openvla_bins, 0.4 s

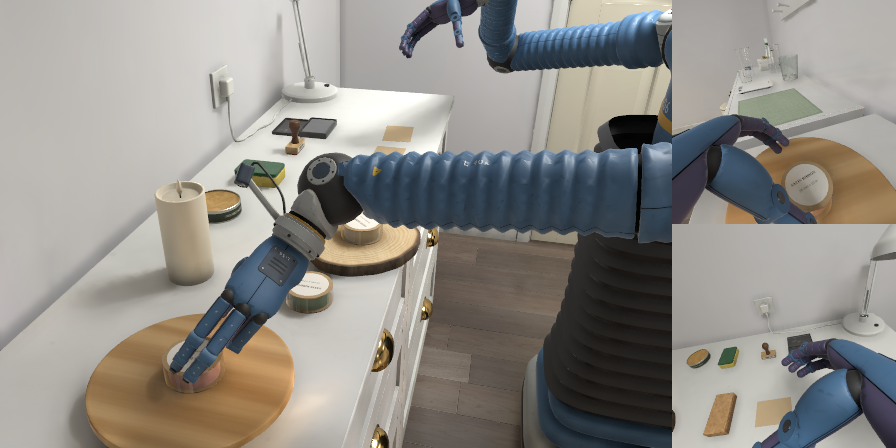R 211 -394 1361, -35 89 -30, -79 -11 61, 116, tips 15 -27 139, 23 111 142, 6 111 142, -11 111 137. L -155 136 732, -58 70 42, 17 -39 90, 108, tips 15 24 140, 24 -99 142, 6 -99 142, -9 -34 64. Camera 1380, -1 -88 -48

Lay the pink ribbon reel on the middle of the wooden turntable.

128 128 128 128 128 128 255 128 128 128 128 128 128 128 128 128 128 128 128 157 85 103 128 128 128 241 128 125 129 128 128 128 128 128 128 128 129 131
